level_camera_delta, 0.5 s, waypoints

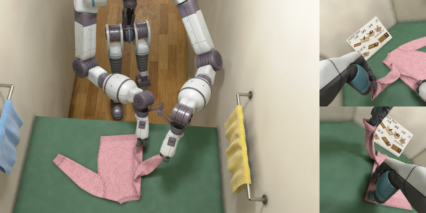R 77 1546 597, 1 100 -1, -13 -1 -99, 30, tips 21 32 153, 30 83 155, 6 83 154. L 178 1390 458, 0 100 0, 25 0 97, 0, tips 20 -42 152, 26 -59 154, 7 -57 153. Base. Camera 2385, 10 88 46, 99 -11 0

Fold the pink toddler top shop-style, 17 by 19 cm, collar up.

R498515500500505500501i500500500m500501500 L500500500500500500501t504476492i503516493m500505497
